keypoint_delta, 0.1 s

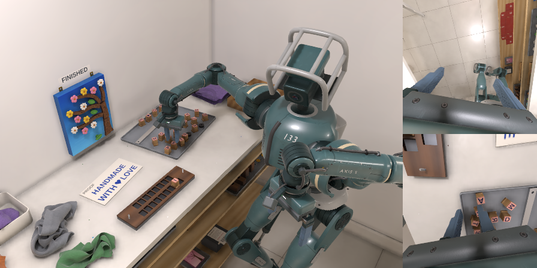R -141 1028 1383, 2 100 5, -93 0 37, 33. L 202 763 664, 0 100 0, -48 0 88, 110. Base. Camera 1927, -1 59 81, 100 1 0

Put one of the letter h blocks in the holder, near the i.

R499514550496500492494500487 L500500500500500500500500500 B500500500
